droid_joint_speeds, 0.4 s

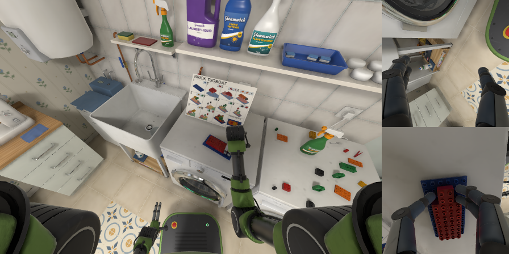R joints -3 4 117 -22 -91 -148, 498 -235 882, -6 3 -100, -81 58 6, 39, tips 0 -28 145, 12 27 146, -12 27 146. L joints -7 -34 74 -2 -34 8, 202 220 512, 72 0 -69, -69 0 -72, 126, tips 0 75 145, 12 -74 147, -12 -74 147. Torso joints 595. Base. Head 0 52. Camera 107 0 1595, 62 0 -78, 0 -100 0

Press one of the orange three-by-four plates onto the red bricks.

[0.00, 0.11, 0.16, -0.01, -0.25, -0.10, 0.69, 0.000, 0.000, 0.000, 0.000, 0.001, 0.003, 0.000, 0.000, 0.000, 0.00, 0.00, 0.00, 0.00, 0.00, 0.00, 0.00, 0.000, 0.000, 0.000, 0.000, 0.000, 0.000, 0.000, 0.000, 0.000, 0.000, 0.000, 0.000, 0.000, 0.00, 0.00]
